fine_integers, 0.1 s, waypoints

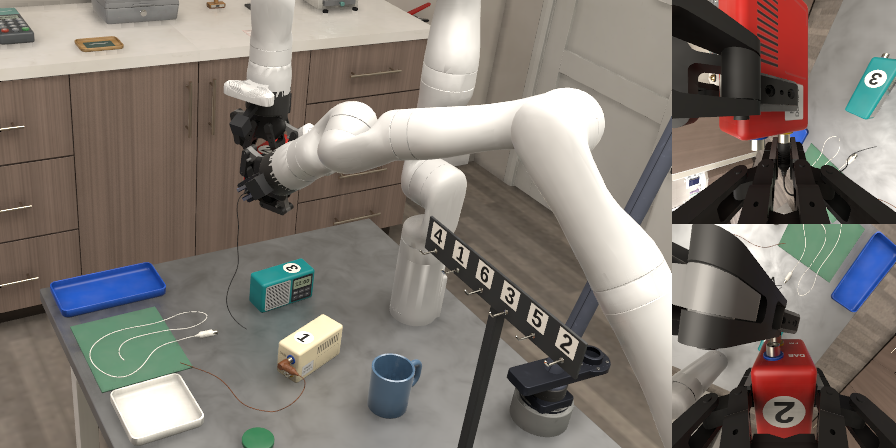R 342 -458 305, 0 0 -100, 59 -81 0, 49. L 382 -417 278, 17 -74 -65, -40 55 -73, 11. Camera 877 793 994, -42 -75 -51, -90 43 10
34224,-45798,30528,-29858,-9659,-25,4940,38220,-41683,27786,6935,-27486,13104,1080

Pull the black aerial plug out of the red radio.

33818,-46076,30528,-29892,-9675,275,3958,39414,-41150,27881,6894,-27583,13114,0
